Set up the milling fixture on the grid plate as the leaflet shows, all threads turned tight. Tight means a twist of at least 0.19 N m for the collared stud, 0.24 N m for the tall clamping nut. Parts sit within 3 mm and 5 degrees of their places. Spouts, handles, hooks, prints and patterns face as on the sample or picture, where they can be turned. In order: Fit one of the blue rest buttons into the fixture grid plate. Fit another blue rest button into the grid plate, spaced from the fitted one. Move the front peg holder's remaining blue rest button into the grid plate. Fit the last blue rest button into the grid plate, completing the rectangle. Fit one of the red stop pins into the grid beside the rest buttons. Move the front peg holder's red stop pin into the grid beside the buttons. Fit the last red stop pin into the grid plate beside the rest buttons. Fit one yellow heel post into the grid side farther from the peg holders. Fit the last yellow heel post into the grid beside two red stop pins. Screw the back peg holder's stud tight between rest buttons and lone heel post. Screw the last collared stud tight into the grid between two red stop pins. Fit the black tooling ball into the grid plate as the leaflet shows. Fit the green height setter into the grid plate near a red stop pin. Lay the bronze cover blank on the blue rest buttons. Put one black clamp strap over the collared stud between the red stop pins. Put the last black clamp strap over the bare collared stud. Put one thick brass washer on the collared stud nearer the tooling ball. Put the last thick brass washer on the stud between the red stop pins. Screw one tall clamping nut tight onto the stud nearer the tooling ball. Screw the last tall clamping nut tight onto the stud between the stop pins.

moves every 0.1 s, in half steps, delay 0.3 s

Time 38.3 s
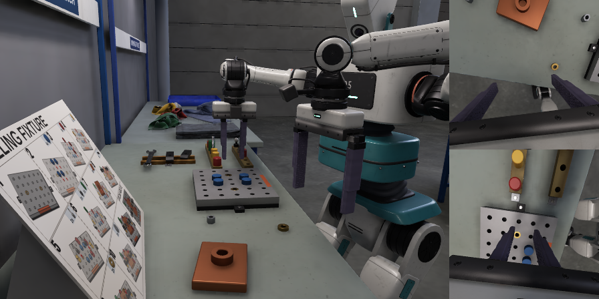C514 R506572519500600499599500513044e509507592 L547562410500600500457500590128e619486391

R470518562
R480526540
R489534520
R496532507
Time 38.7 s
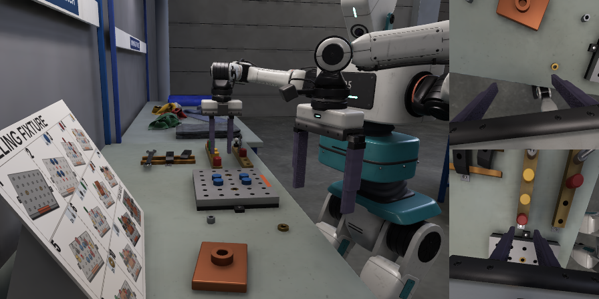C514 R497574538500600499599500513044e516509609 L547562410500600500457500590128e619486391

R499526502
R500514500
hold
hold
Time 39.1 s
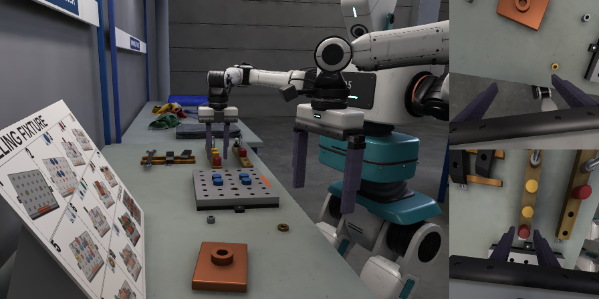C514 R495581542500600500599500513044e519512613 L547562410500600500457500590128e619486391

R500500500500500500460
R500500500500500500460
R500500500500500500460
R500500500500500500464
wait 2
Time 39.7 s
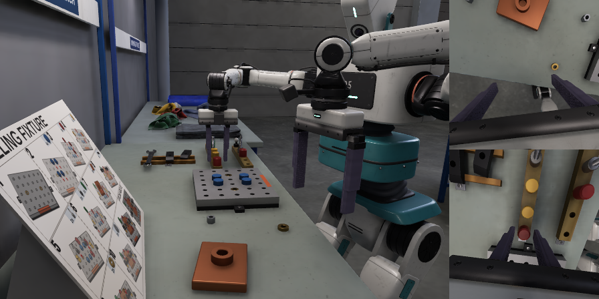C514 R495582542500600500599500513035e519513613 L547562410500600500457500590128e619486391

R500496500
R500480500
R499460497
R499436489
R497418478
R492422455e476460452
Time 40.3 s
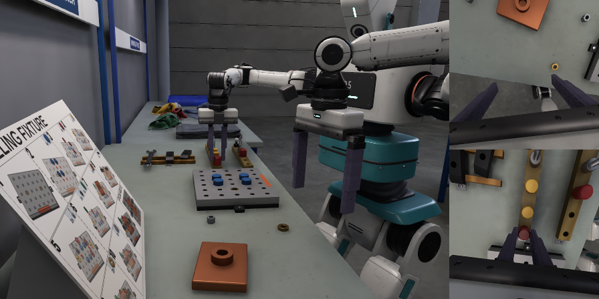C514 R495580542500600500599500513028e519512614 L547562410500600500457500590128e619486391

R490440431
R486464404
R483486389500500500500
R481508382
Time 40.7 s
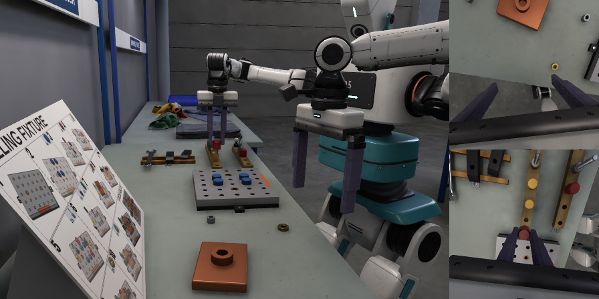C514 R494564537500600500599500513028e516506608 L547562411500600500457500590128e619486391

R481524382
R483536390
R484542404
R486542423
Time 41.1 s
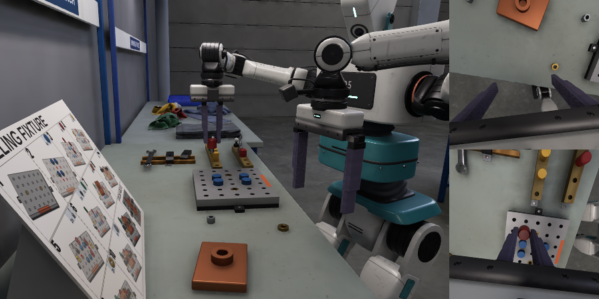C514 R490560513501600501599499513028e508502585 L547562410500600500457500590128e619486391

R488540441
R493534464
R496526482
R498512493
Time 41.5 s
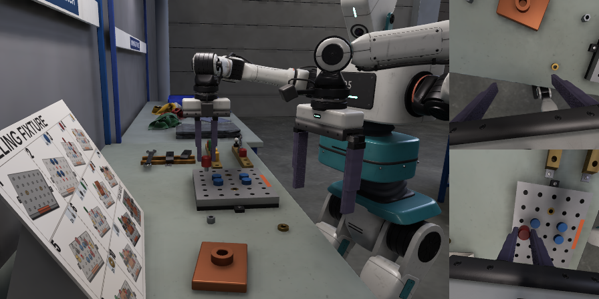C514 R487569492501600501599499513028e506505564 L547562410500600500457500590128e619486391

hold
R500500500
hold
hold
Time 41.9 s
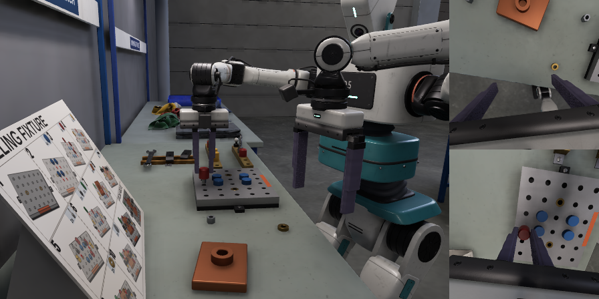C514 R486574486500600500599500513028e506508559 L547562410500600500457500590128e619486391

R500502500
R500506500
R500512500
R500516500
R500518500
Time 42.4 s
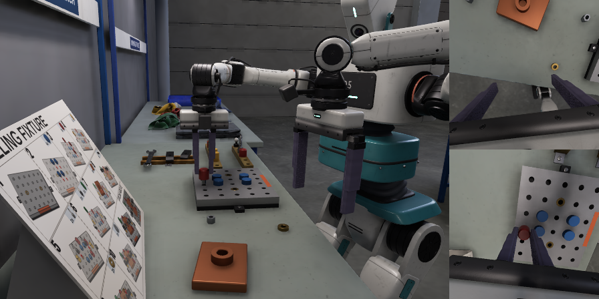C514 R486575486500600500599500513028e506508559 L547562410500600500457500590128e619486391

R500520500
R500522500
R500518500
R500510500
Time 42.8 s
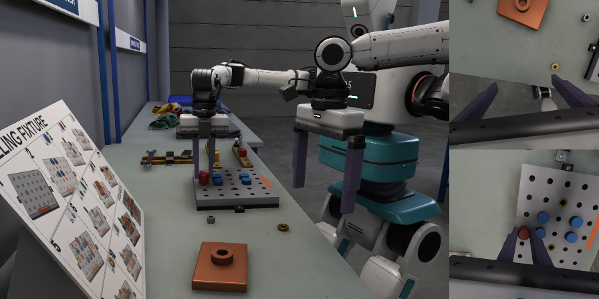C514 R486579486500600500599500513028e506510559 L547562410500600500457500590128e619486391

R500504500
R500502500
hold
hold
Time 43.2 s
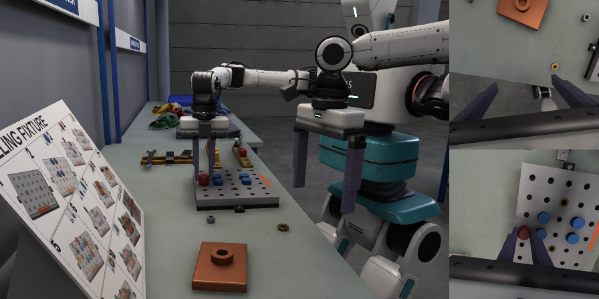C514 R486580486500600500599500513028e505511559 L547562410500600500457500590128e619486391

R500502500500500500511
hold
hold
hold
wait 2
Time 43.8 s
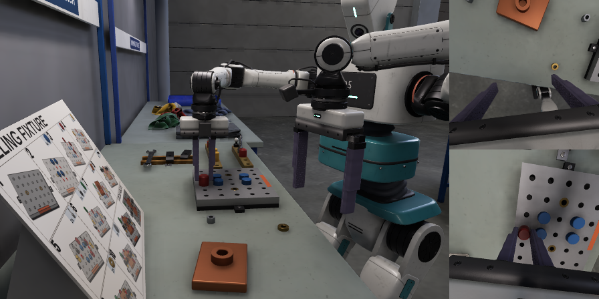C514 R486580486500600500599500513030e505511559 L547562410500600500457500590128e619486391

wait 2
R500484500
R500466500
R503460510
R509464524500500500505e500476525
R517472548e499478552
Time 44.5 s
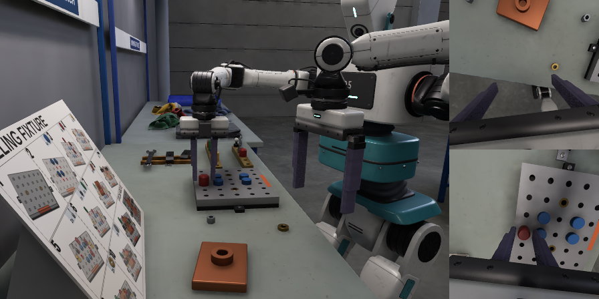C514 R486579486500600500599500513039e505510559 L547562410500600500457500590128e619486391

R528482573
R534488592
R539490602
R542494607
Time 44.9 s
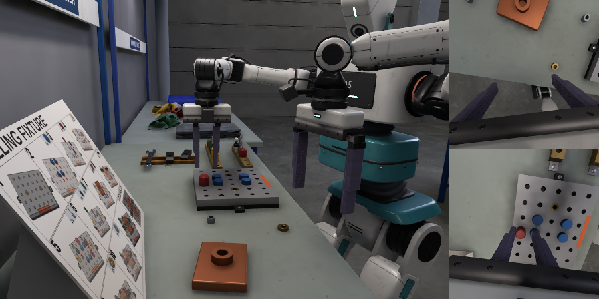C514 R488571492499600500599501513039e505505565 L547562410500600500457500590128e619486391

R543496610
R541500609
R541502609
R541502609
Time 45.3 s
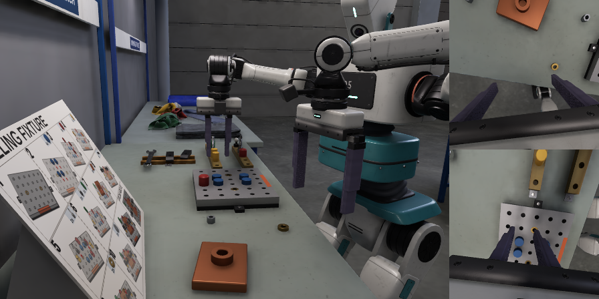C514 R497569514499600499599501513044e508505589 L547562410500600500457500590128e619486391

R543504610
R541508609
R540512607
R537514597
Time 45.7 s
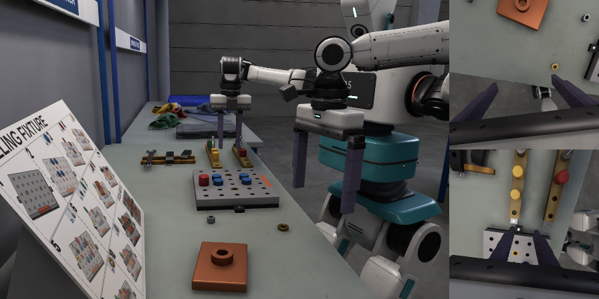C514 R506569538499600499599501513044e518508612 L547562410500600500457500590128e619486391

R532516585
R525520568
R519526551
R509538529
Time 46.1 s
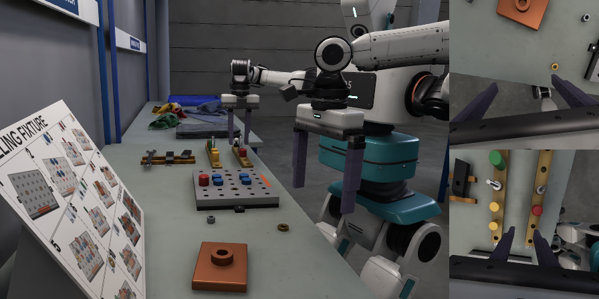C514 R514571561499600499599501513044e537514632 L547562410500600500457500590128e619486391

R503548510
R500542500
R500528500
R500514500
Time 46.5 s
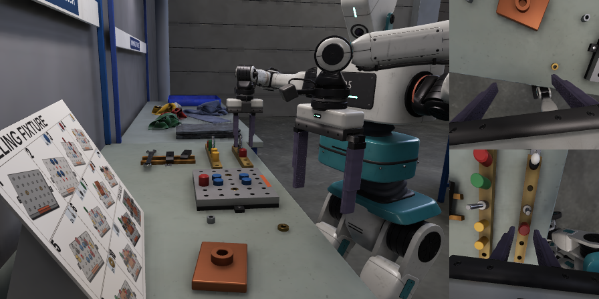C514 R519577572500600499599500513044e551518640 L547562410500600500457500590128e619486391

hold
hold
R500500500500500500492
hold
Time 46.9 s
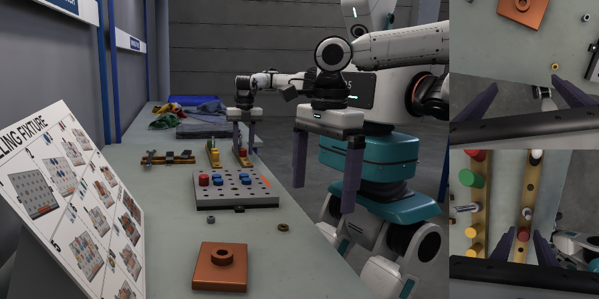C514 R519584573500600500599500513044e551518640 L547562410500600500457500590128e619486391

R498500499
hold
R500500500500500500464
hold
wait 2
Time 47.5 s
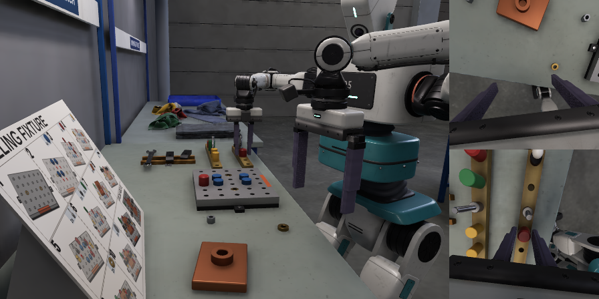C514 R518584572500600500599500513036e551518640 L547562410500600500457500590128e619486391

R500496500
R500482500
R501466498
R499452497
R496446492
R488454473
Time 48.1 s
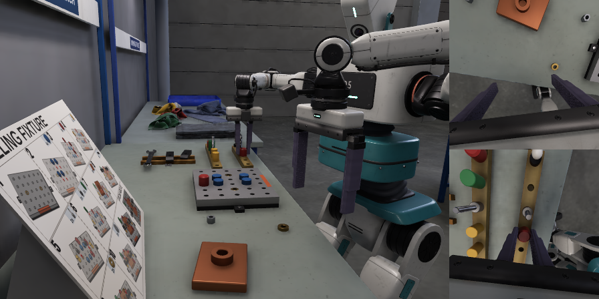C514 R519582572500600500599500513028e551518640 L547562410500600500457500590128e619486391

R480466449
R470476422e414472443
R462482402e403462425
R458486395
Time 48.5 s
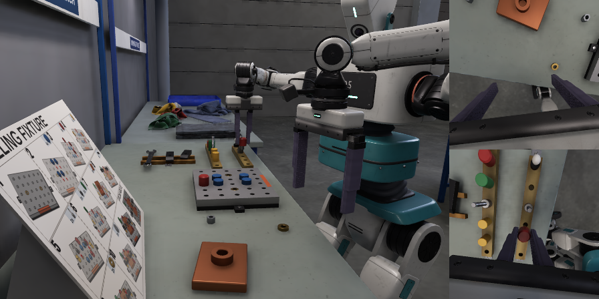C514 R517572570500600500599500513028e546516638 L547562411500600500457500590128e619486391

R459492391
R459498391
R457500390
R460504393
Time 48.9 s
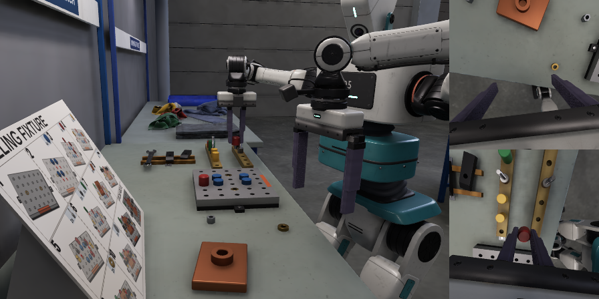C514 R509568550500600501599500513028e526509622 L547562410500600500457500590128e619486391

R463506399
R467510412
R471516431
R480526453e490504456
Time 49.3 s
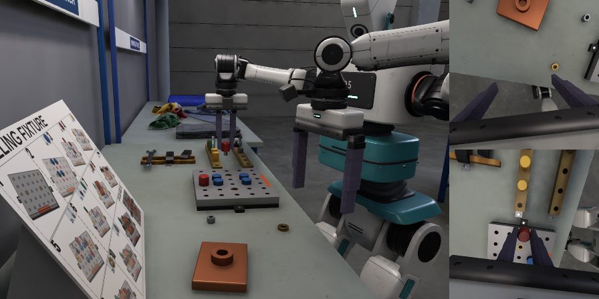C514 R501568525501600501599499513028e511506599 L547562410500600500457500590128e619486391

R488532473
R493530489
R497524497
R499514502
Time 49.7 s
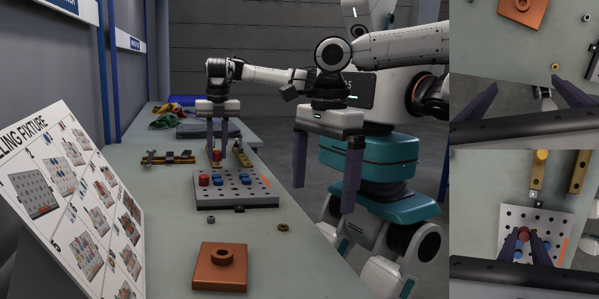C514 R495572510500600501599500513028e507506583 L547562410500600500457500590128e619486391

hold
hold
hold
R501502498
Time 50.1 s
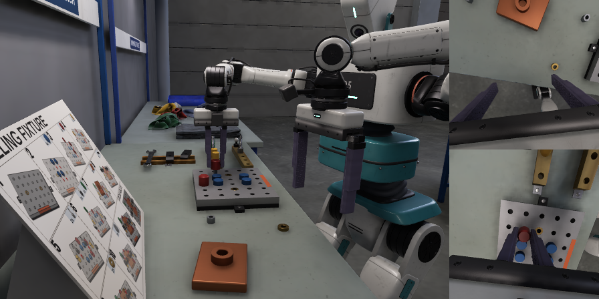C514 R494577508500600500599500513028e506508582 L547562410500600500457500590128e619486391

R501508498
R500514500
R500516500
R500518500
R500520500
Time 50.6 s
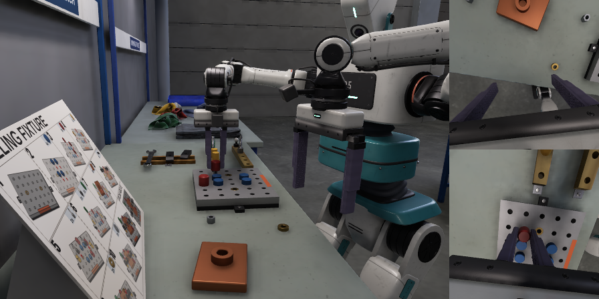C514 R494578508500600500599500513028e506509582 L547562410500600500457500590128e619486391

R500522500
R500518500
R500510500
R500504500
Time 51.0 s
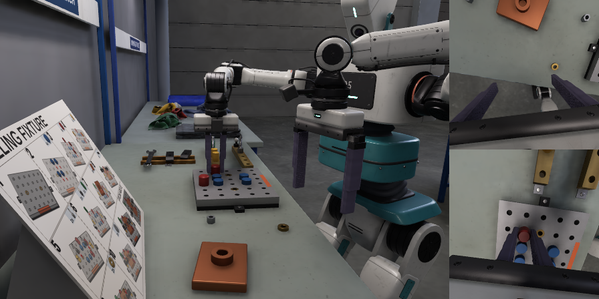C514 R494581508500600500599500513028e506510582 L547562410500600500457500590128e619486391

R500502500
hold
hold
R500500500
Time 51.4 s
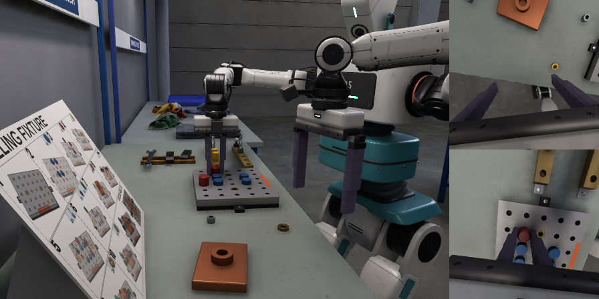C514 R494582508500600500599500513028e506511582 L547562410500600500457500590128e619486391

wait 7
R500500500500500500511
hold
hold
hold
hold
hold
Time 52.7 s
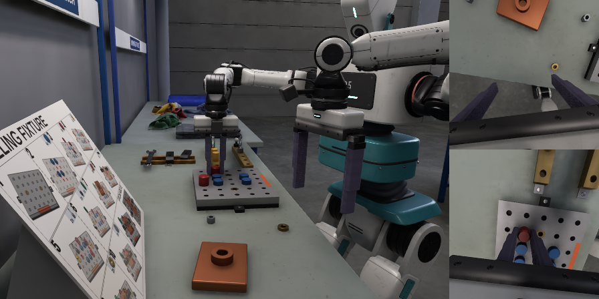C514 R494582508500600500599500513029e506511582 L547562410500600500457500590128e619486391

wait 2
R500482500
R502464501
R500448506
R500442519500500500505
R497448546
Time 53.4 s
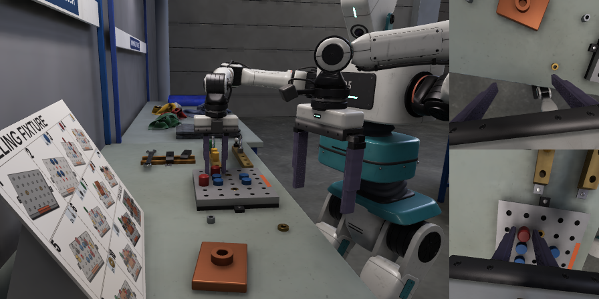C514 R494581508500600500599500513039e506510582 L547562410500600500457500590128e619486391

R496460575
R494470599
R493478614501500498500
R491486619
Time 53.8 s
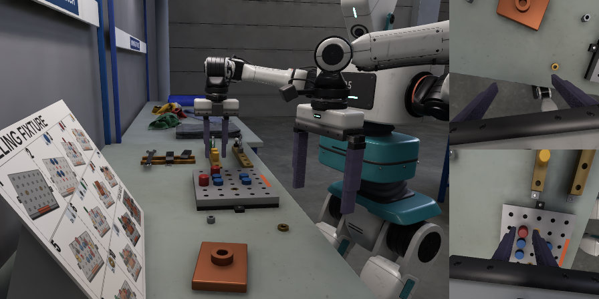C514 R493568515499600500599501513039e509505592 L547562410500600500457500590128e619486391

R490490621
R492496622
R492500622
R490504621
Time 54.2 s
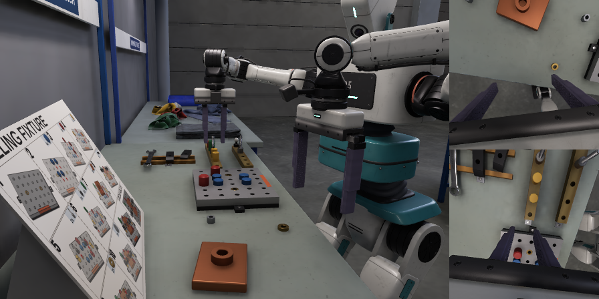C514 R492564537500600499599500513044e516507608 L547562410500600500457500590128e619486391

R490506621
R490510621
R493516620
R493524614
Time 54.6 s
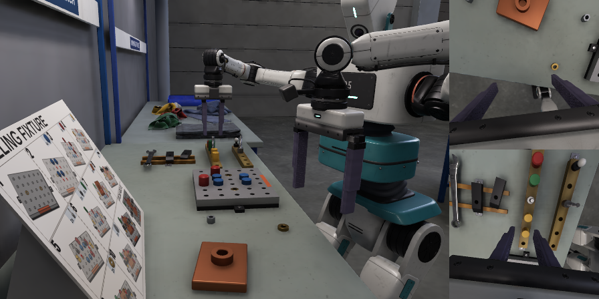C514 R490563565500600499599500513044e530512627 L547562410500600500457500590128e619486391

R492528603
R494536585
R496544562
R497552535e518512508 Le500500500
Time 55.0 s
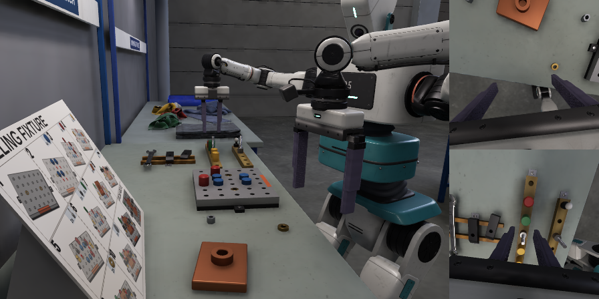C514 R488567591500600499599500513044e545516637 L547562410500600500457500590128e619486391

R498556512
R497546501
R502532501
R500514500
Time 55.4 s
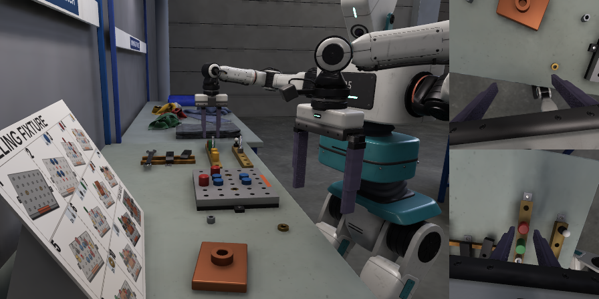C514 R487577605501600499599500513044e552518641 L547562410500600500457500590128e619486391

R500504500
hold
hold
R498500499500500500492
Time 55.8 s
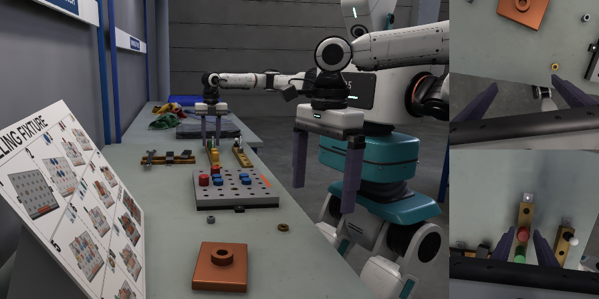C514 R487584606500600500599500513044e553519641 L547562410500600500457500590128e619486391

R498500499500500500460
R498500499500500500460
R498500499500500500466
hold
R500496500
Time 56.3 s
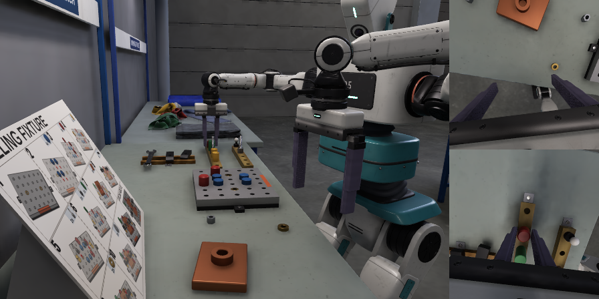C514 R487584606500600500599500513028e553519641 L547562410500600500457500590128e619486391

R500480500
R501460498
R504434489
R507416475
R512416451
